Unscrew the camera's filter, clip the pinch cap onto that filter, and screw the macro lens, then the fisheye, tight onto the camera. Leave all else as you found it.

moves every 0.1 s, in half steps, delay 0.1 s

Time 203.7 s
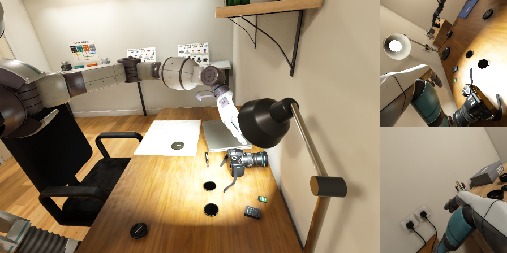C528 R477612218583535543551483415119t521486652i530630654m506630655e315639247 L542607422548588500501499600065t522501653i522384655m509446592e422551501

hold
hold
hold
hold
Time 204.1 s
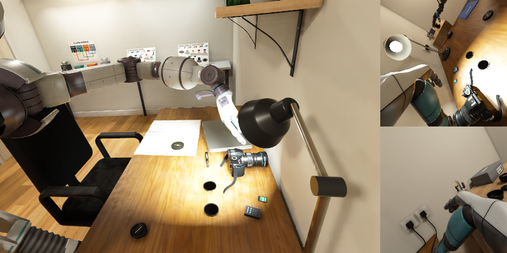C528 R477612218583535543551483415119t521486652i530630654m506630655e315639247 L542607422548588500501500600065t522501653i522384655m509446592e422551501

hold
hold
hold
hold
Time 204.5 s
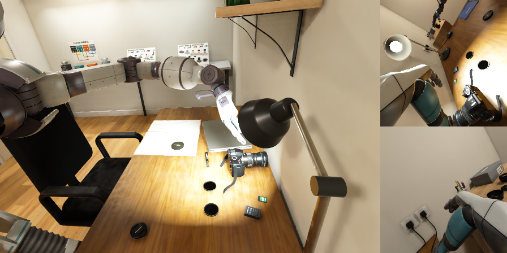C528 R477612218583535543551484415119t521486652i530630654m506630655e315639247 L542607422548588500501500600065t522501653i522384655m509446592e422551501

hold
hold
hold
hold
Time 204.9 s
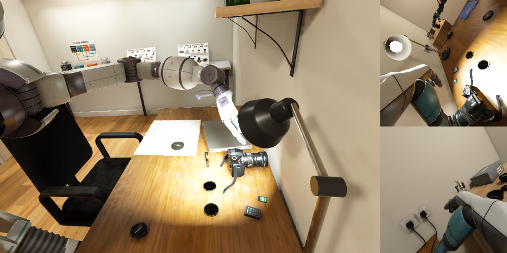C528 R477612218583535543551483415119t521486652i530630654m506630655e315639247 L542607422548588500501500600065t522501653i522384655m509446592e422551501

done
